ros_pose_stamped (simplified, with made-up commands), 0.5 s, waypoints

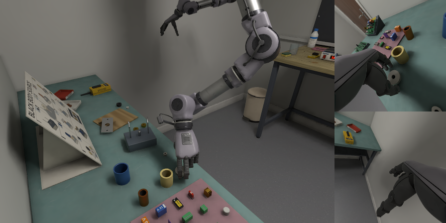R 402 -424 293, 0 0 -100, 100 0 0, 96, tips 15 -12 123, 26 105 124, 5 106 125, -16 106 122, -40 102 103. L 112 577 22, 0 0 -100, 33 -94 0, 56, tips 15 -12 124, 24 -83 126, 5 -83 125, -11 -40 66, -27 -38 60. Base. Camera 14 1092 564, 23 -83 -51, -97 -26 -2
right_pose: {position: {x: 0.4022, y: -0.4238, z: 0.2934}, orientation: {x: 0.707, y: 0.707, z: 0.000, w: 0.000}}
right_gripper: {position: 0.0960}
right_thumb: {thumb_x: 0.0150, thumb_y: -0.0120, thumb_z: 0.1231}
right_index: {index_x: 0.0259, index_y: 0.1054, index_z: 0.1244}
right_middle: {middle_x: 0.0050, middle_y: 0.1063, middle_z: 0.1253}
right_ring: {ring_x: -0.0161, ring_y: 0.1062, ring_z: 0.1217}
right_little: {little_x: -0.0397, little_y: 0.1020, little_z: 0.1032}
left_pose: {position: {x: 0.1119, y: 0.5766, z: 0.0221}, orientation: {x: -0.986, y: -0.167, z: 0.000, w: 0.000}}
left_gripper: {position: 0.0561}
left_thumb: {thumb_x: 0.0153, thumb_y: -0.0116, thumb_z: 0.1244}
left_index: {index_x: 0.0237, index_y: -0.0827, index_z: 0.1258}
left_middle: {middle_x: 0.0050, middle_y: -0.0827, middle_z: 0.1253}
left_ring: {ring_x: -0.0113, ring_y: -0.0400, ring_z: 0.0663}
left_little: {little_x: -0.0270, little_y: -0.0376, little_z: 0.0597}
base: {forward: 0.0000, left: 0.0000, turn_left: 0.000}

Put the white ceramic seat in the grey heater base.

left_pose: {position: {x: 0.1122, y: 0.5766, z: 0.0129}, orientation: {x: -0.986, y: -0.167, z: -0.001, w: 0.001}}
left_gripper: {position: 0.0470}
left_thumb: {thumb_x: 0.0152, thumb_y: -0.0162, thumb_z: 0.1243}
left_index: {index_x: 0.0237, index_y: -0.0782, index_z: 0.1257}
left_middle: {middle_x: 0.0050, middle_y: -0.0774, middle_z: 0.1251}
left_ring: {ring_x: -0.0113, ring_y: -0.0393, ring_z: 0.0663}
left_little: {little_x: -0.0270, little_y: -0.0377, little_z: 0.0591}
base: {forward: -0.0001, left: 0.0002, turn_left: 0.000}
